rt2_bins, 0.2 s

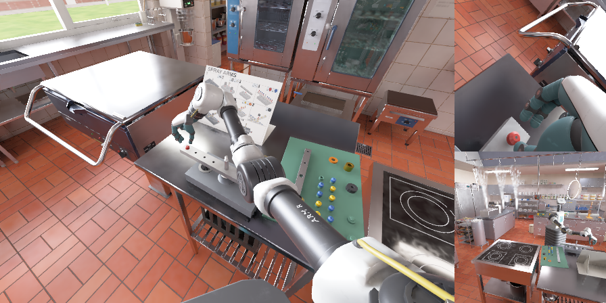R 659 -36 146, 0 0 -100, 59 81 0, 24, tips 15 27 125, 24 66 125, 6 67 125, -10 40 66, -22 39 60. Base. Head -17 44. Camera 73 -27 622, 69 -21 -69, -29 -96 0

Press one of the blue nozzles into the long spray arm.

0 128 128 128 128 128 128 191 128 128 128 128 128 128 128 128 128 128 128 128 128 128 128 128 128 128 128 128
